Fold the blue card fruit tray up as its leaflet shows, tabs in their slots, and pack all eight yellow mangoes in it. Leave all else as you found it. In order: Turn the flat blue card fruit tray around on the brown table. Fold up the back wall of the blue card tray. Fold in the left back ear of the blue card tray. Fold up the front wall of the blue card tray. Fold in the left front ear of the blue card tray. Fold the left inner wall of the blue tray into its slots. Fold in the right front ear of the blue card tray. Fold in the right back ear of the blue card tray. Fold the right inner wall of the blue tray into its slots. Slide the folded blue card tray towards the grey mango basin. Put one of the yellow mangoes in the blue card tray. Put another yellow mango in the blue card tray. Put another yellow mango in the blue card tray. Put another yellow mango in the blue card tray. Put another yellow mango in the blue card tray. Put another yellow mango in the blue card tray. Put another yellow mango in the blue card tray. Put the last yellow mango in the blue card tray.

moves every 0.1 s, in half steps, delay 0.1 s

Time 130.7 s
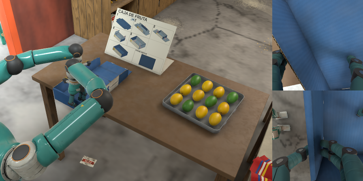C541 R441752514502600503551497586015t500480643i512512646m488512646e478686448 L431752560491598518548520415126t500575646i512426647m488426647e367702523

hold
Rt500527487i500478489m500476487
hold
hold
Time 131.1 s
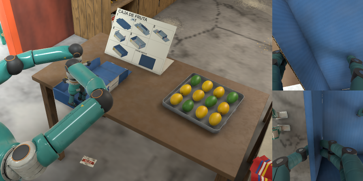C541 R441752514502600503551497586013t500481643i512511645m488510646e478686448 L431752560491598518548520415126t500575646i512426647m488426647e367702523

hold
R501500503
Rt500523489i500482491m500480490
Lt500501499
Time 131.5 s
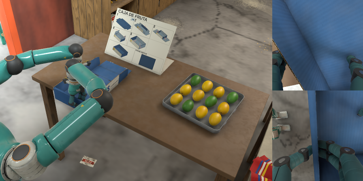C541 R441752514502600503551497586003t500486642i512506643m488506643e478686448 L431752560491598518548520415126t500575646i512426647m488426647e367702523

hold
Rm500479489
Lt500501500
L500484500
L497446503t500500501
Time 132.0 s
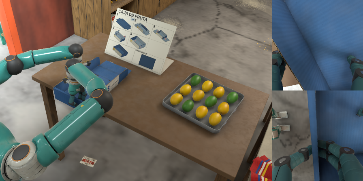C541 R441752514502600503551497586003t500486643i512506644m488506644e478686448 L431752560491598518548520415126t500575645i512426647m488426647e367702523

L488410508
L473390516500498500500
R500500500500508500500 L456400514500490500500
R499498502497526501500e496492500 L442432502499474497500
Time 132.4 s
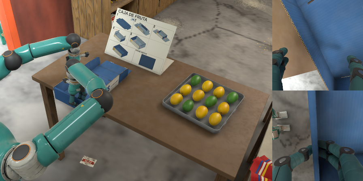C541 R441752514502600503551497586003t500486643i512506644m488506644e478686448 L428735562491598518548520415126t500575646i512426647m488426647e366693522

R497498503497538501500 L433464486500456496500e424474533
R495498502497544503500 L425486477500444494500e406470533
R497500503497544503500 L422498469498440493500e405462526
R496500505497542503500 L421502466498438493500e407472521
